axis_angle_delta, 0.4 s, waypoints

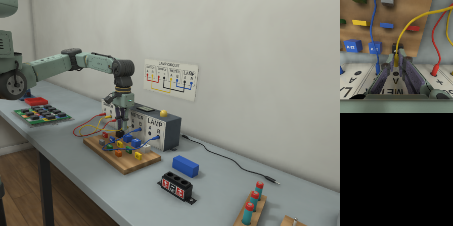R 530 -288 67, 3 -1 -100, 19 98 0, 10. Base. Camera -147 -867 392, 85 45 -27, 49 -87 9

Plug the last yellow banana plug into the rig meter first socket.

position: 0.9 -0.1 0.0; gripper: 0.0
base: 0.0 0.0 0.0
